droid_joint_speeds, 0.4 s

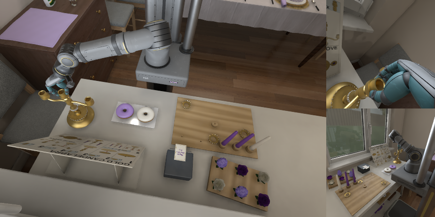R joints -17 55 -81 101 59 39 -3, 415 -358 999, 1 0 -100, 26 -97 1, 24, tips 13 21 104, 18 56 106, 4 58 105. Torso joints 577. Base. Camera 775 109 1597, -52 -3 -86, -15 99 5

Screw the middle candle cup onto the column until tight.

[0.16, 0.61, -0.30, -0.59, -0.33, 0.91, 1.66, 0.89, 0.000, 0.000, 0.000, 0.000, 0.000, 0.000, 0.000, 0.000, 0.000, 0.000, 0.000, 0.000, 0.000]
